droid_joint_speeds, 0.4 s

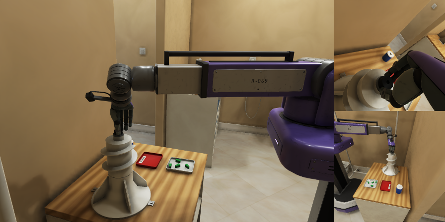R joints -21 89 101 -37 -84 83, 661 116 289, 0 0 -100, 49 -87 0, 21, tips 15 30 122, 21 67 123, 4 65 123, -12 61 119, -27 63 107. Torso joints 700. Camera 304 723 584, 27 -91 -30, -96 -29 2

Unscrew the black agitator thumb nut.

[0.27, 0.00, -0.146, 0.75, 1.08, -2.03, 0.93, 0.000, 0.000, 0.000, 0.000, 0.000, 0.000, 0.000, 0.000, 0.000, 0.000, 0.000, 0.000, 0.000, 0.000, 0.000, 0.000]
